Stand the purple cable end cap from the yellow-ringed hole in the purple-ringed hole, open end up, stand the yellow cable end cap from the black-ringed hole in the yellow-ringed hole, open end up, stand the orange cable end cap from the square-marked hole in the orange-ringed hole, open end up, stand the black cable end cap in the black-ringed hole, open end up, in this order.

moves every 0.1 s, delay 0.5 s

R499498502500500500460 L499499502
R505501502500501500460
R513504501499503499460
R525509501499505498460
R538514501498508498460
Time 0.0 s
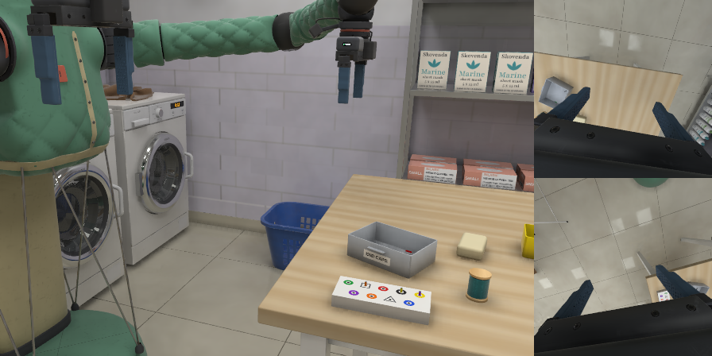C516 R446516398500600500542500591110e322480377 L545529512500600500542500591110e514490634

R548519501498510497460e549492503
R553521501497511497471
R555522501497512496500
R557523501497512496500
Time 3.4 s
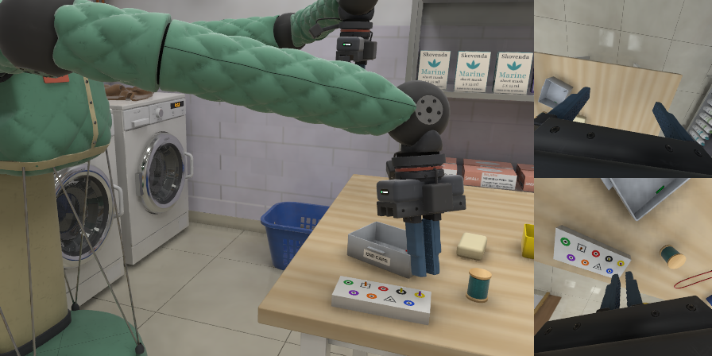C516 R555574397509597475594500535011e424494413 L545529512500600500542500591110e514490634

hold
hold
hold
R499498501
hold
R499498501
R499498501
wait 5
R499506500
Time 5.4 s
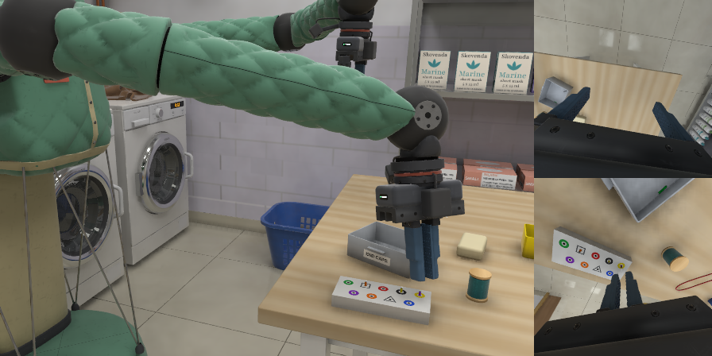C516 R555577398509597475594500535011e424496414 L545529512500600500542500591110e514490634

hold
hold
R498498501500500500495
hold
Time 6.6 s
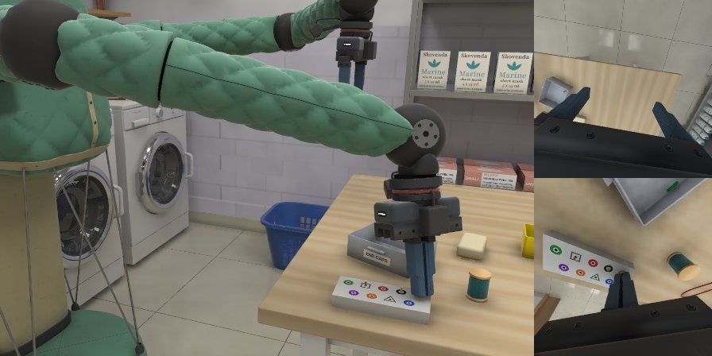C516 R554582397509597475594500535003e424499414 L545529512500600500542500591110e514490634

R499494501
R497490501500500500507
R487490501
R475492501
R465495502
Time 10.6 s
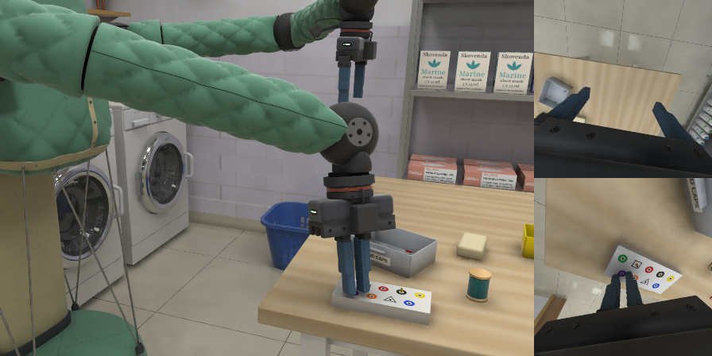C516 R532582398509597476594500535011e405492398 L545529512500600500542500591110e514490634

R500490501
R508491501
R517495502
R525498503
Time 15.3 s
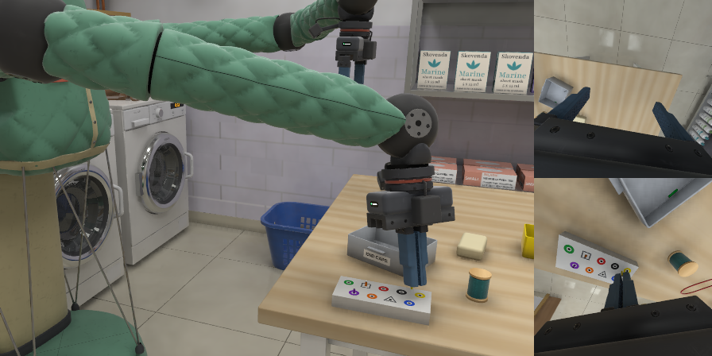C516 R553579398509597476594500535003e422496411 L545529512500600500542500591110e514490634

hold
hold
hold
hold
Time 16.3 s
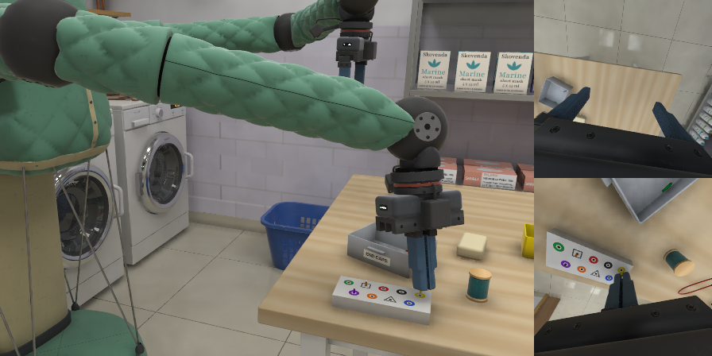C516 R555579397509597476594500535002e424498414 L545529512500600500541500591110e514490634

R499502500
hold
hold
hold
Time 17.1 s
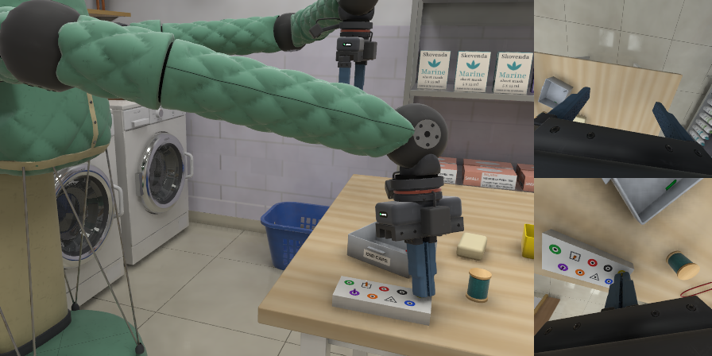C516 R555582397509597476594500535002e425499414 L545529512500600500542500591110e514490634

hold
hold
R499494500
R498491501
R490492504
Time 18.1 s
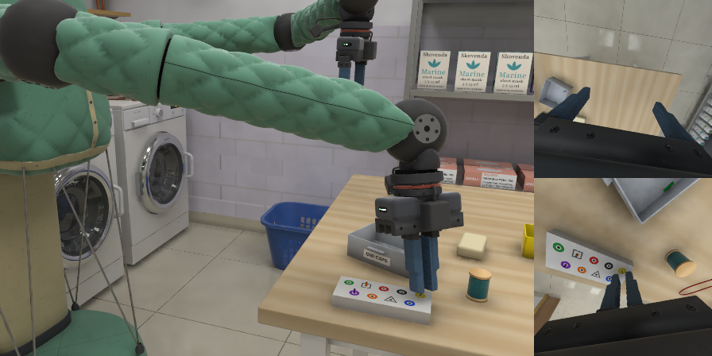C516 R554580398509597476594500535011e424498413 L545529512500600500542500591110e514490634

R485498506
R491498503 L500499501
R496498502
hold
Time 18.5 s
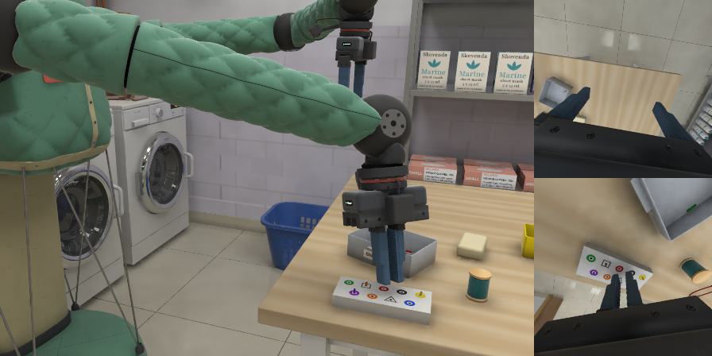C516 R543579402510596476594500535011e415493406 L545529512500600500541500591110e514490634

hold
R499501501
R499504501
R499505501
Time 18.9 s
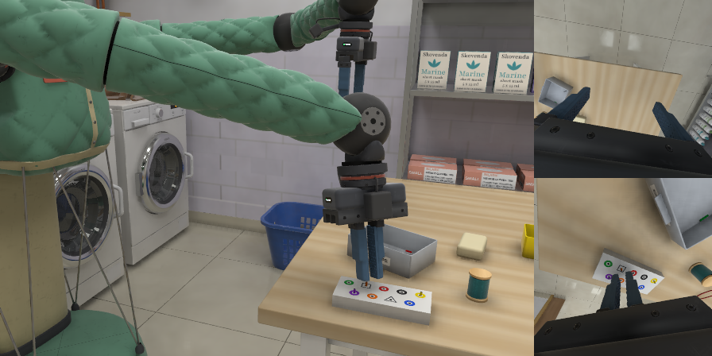C516 R537579403509597476594500535011e409492401 L545529512500600500542500591110e514490634

R499504501
R499502501
hold
R499498501500500500495
hold
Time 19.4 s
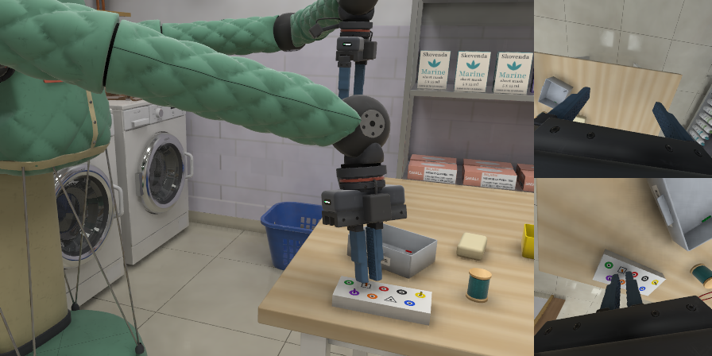C516 R537580403509597476594500535011e409492401 L546529512500600500542500591110e514490634

hold
hold
hold
hold
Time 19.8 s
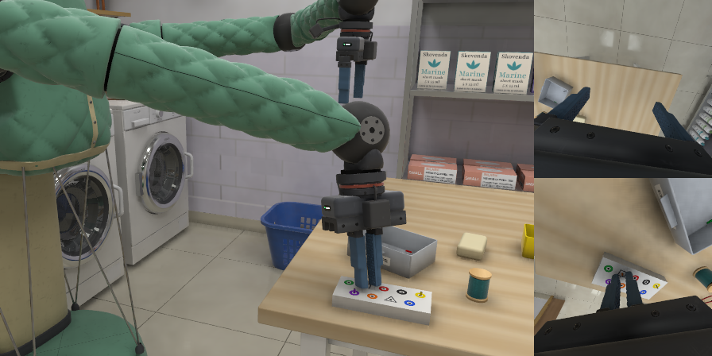C516 R537582404509597476594500535011e410493401 L546529512500600500542500591110e514490634

R499498501500500500497
hold
hold
hold
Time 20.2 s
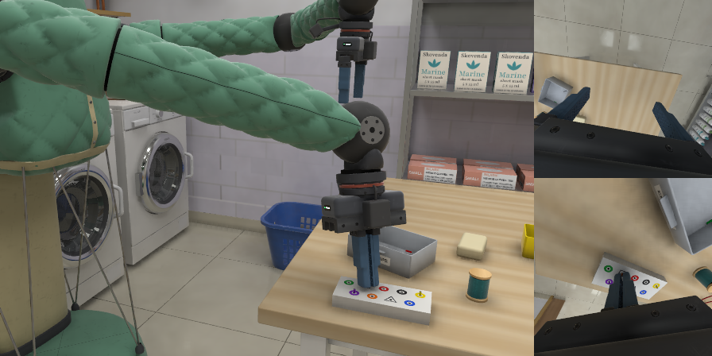C516 R537582404509597476594500535003e410493401 L546529512500600500542500591110e514490634

R499493501
R500489500499500500507
R500490494
R500494489500500500500
R500496486
R500498486
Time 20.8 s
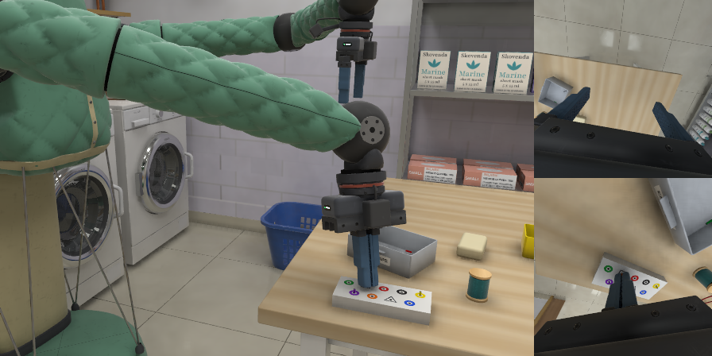C516 R537582404509597476594500535001e410493401 L546529512500600500542500591110e514490634

R500501491
R499502495
R499500498
hold
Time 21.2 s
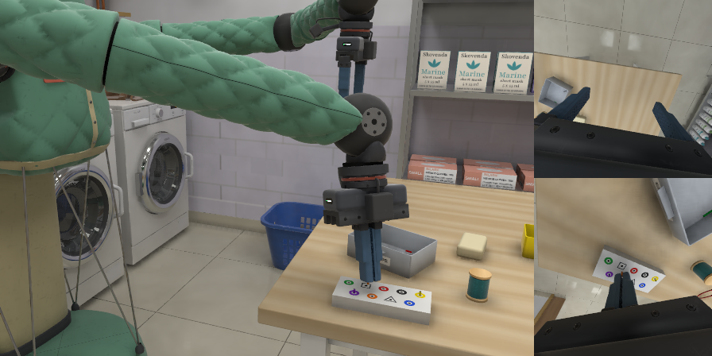C516 R537579402509596475594500535002e409492401 L545529512500600500542500591110e514490634

hold
hold
hold
hold
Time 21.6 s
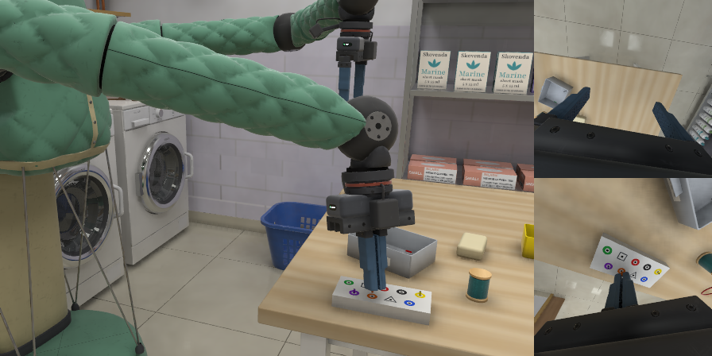C516 R538580397509597476594500535002e409493401 L546529512500600500542500591110e514490634

hold
R499499501
R499500501
R499501501
R499502501
R499502501
R499502501
hold
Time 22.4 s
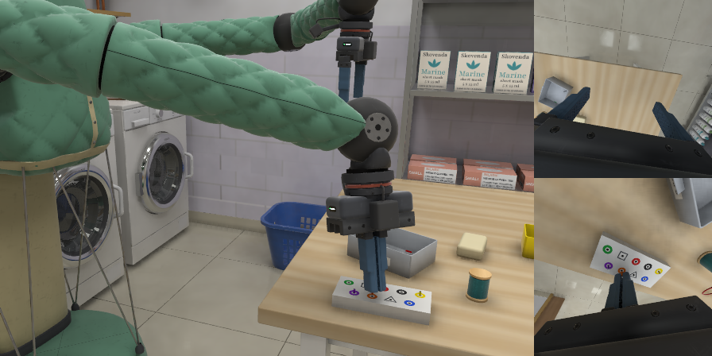C516 R538580396509597476594500535002e409493401 L546529512500600500542500591110e514490634

hold
hold
R499498500500500500510
hold
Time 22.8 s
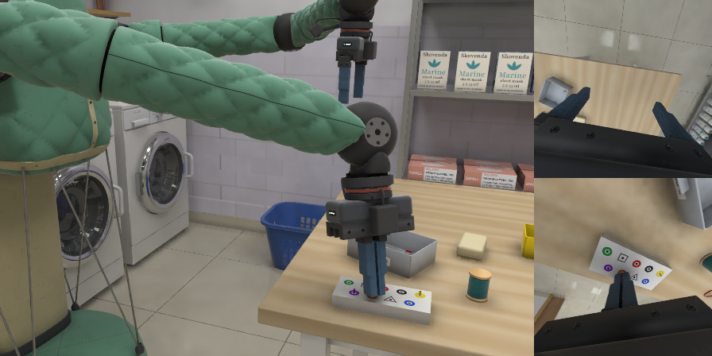C516 R538581396509597476594500535002e409494401 L546529512500600500542500591110e514490634

hold
hold
hold
hold
R499494501
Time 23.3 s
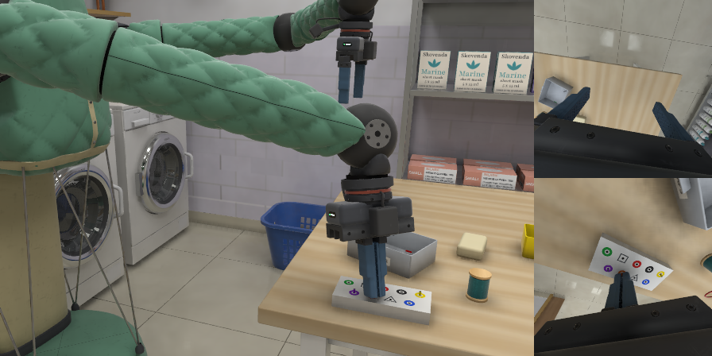C516 R538582396509597476594500535002e409494401 L546529512500600500542500591110e514490634

R499488502
R500481502
R502478505501501500500
R510484519504504501500e522502517
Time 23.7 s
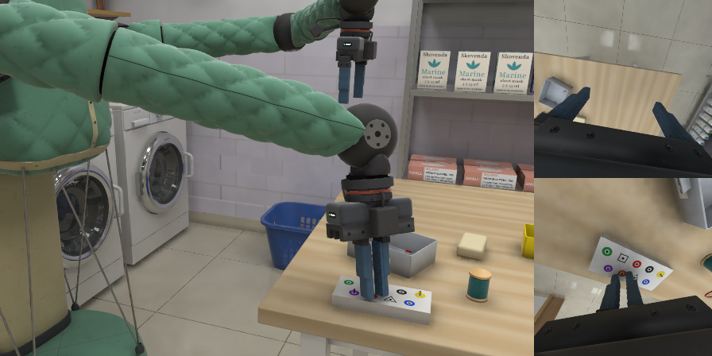C516 R538582396509597476594500535012e409494401 L546529512500600500542500591110e514490634

R519492535508507502500e536508527
R526498546510508503500
R528500549511509503500
R523500543510508502500 L499498501
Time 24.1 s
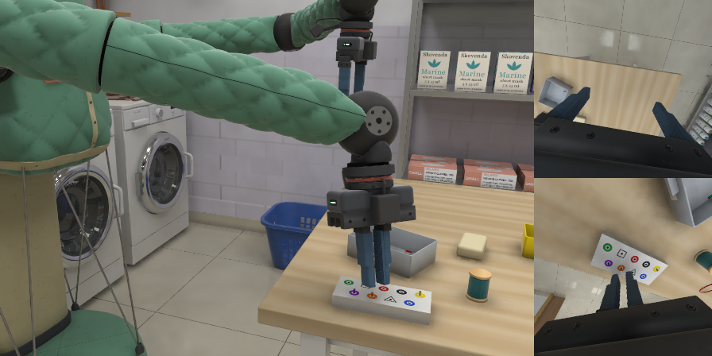C516 R538577397509597476594500535012e409492401 L546529512500600500542500591110e514490634

R517499533508506501500
R512499524506505501500
R509499517504503501500 L498498500
R505499510502502500500
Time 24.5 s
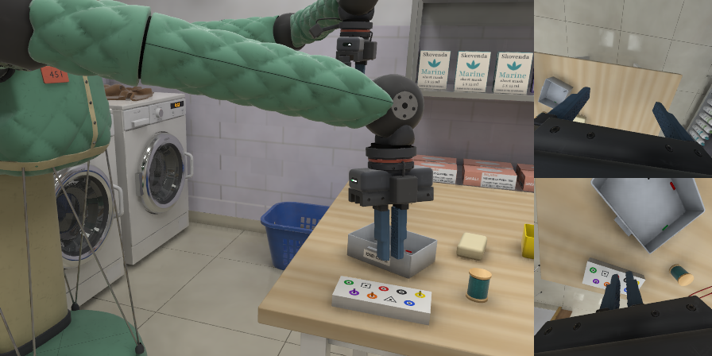C516 R546574409505599485596499527012e418492408 L545529512500600500542500591110e514491634

R502499505501501500500
hold
hold
R498498500 L498498500
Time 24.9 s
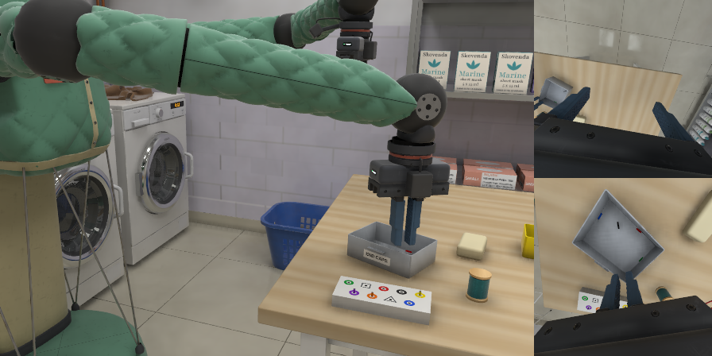C516 R554575425501600498599500516012e428497417 L546529512500600500542500591110e514490634

hold
hold
hold
R499499500
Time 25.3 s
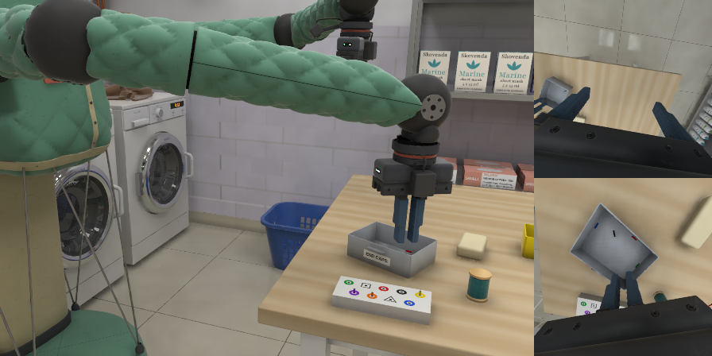C516 R556575428500600500599500515012e430498420 L546529512500600500541500591110e514490634

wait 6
R497498510500501500500
R495499522500503500500
R493501532500505500500
R493504535500505500500
R495513523500503500500
R497521509
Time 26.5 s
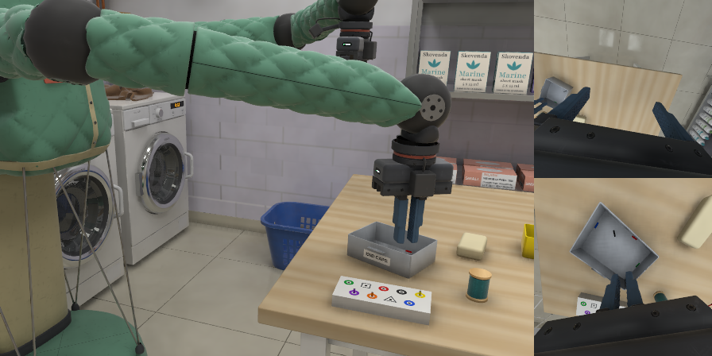C516 R556575428500600500599500515012e430498420 L545529512500600500542500591110e514490634

R498521501
R499516500
R499508499
R498504500
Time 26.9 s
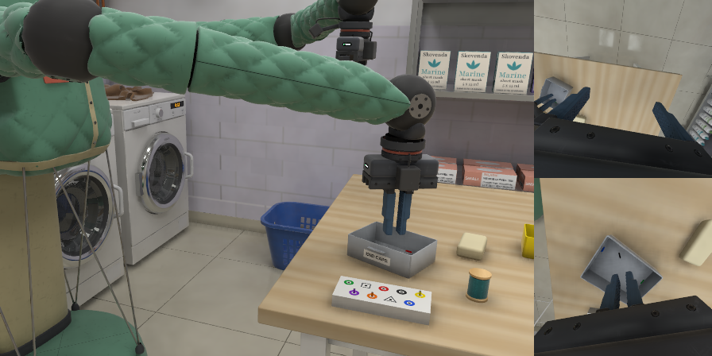C516 R554576440500600500600500509012e430497419 L545529512500600500542500591110e514490634

R498501500
hold
hold
R499499500
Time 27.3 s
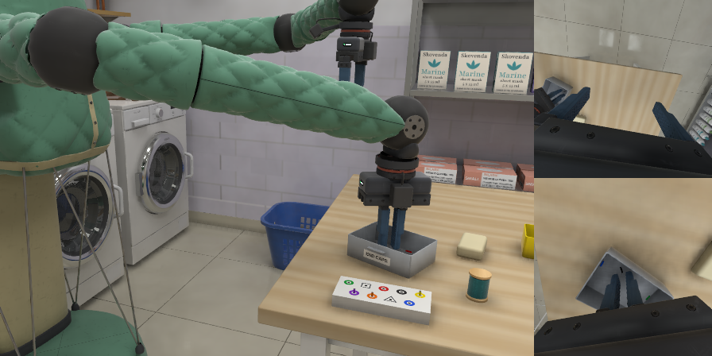C516 R554584442500600500600500508012e431501420 L546529512500600500542500591110e514491634

hold
hold
R498498500500500500494
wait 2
R499498500
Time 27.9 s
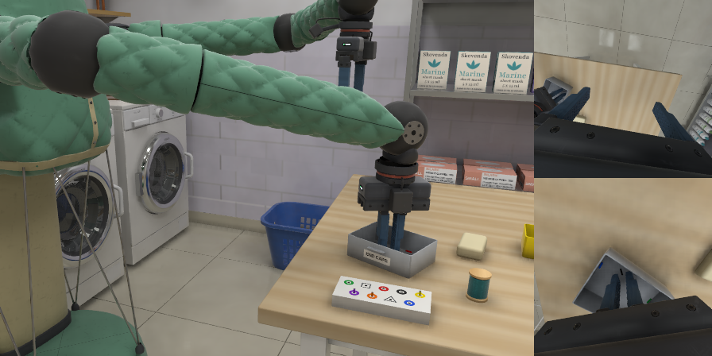C516 R554587442500600500600500508012e431502420 L545529512500600500542500591110e514490634

hold
hold
R499498500500500500497
hold
hold
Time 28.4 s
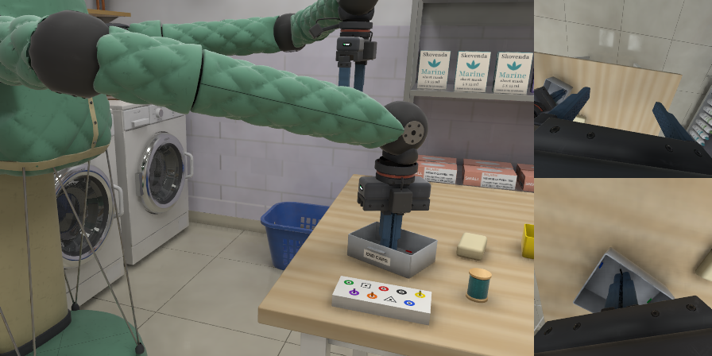C516 R554587442500600500600500508003e431502420 L546529512500600500542500591110e514491634

R498499500500500499506
Re508505510
R499498500500500500500
R499498500
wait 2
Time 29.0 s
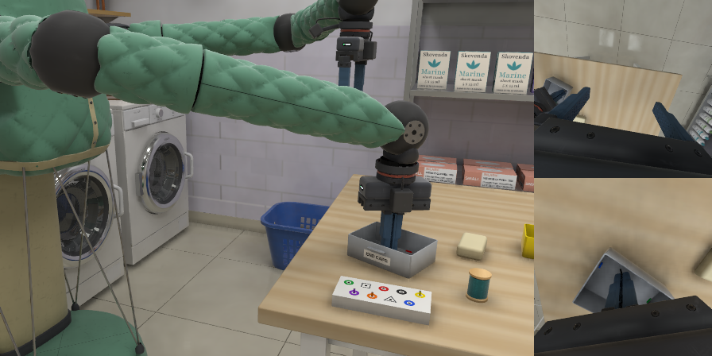C516 R554586442500600500600500508002e431502421 L545529512500600500542500591110e514490634

hold
hold
R499497500
R498496499
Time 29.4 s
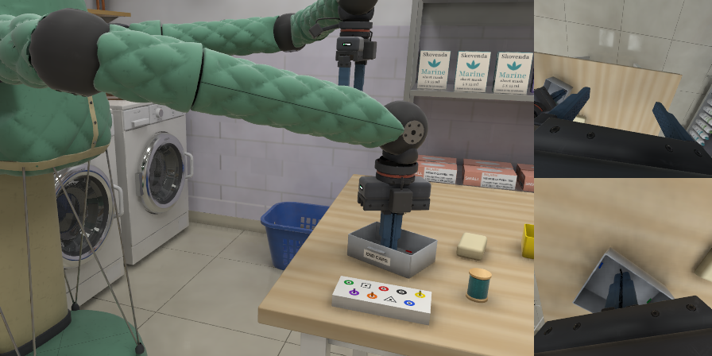C516 R554587442500600500600500508002e431502420 L545529512500600500542500591110e514490634

R497496496
R495497492
R495498491
R495499491
R496500495
hold
R499500500
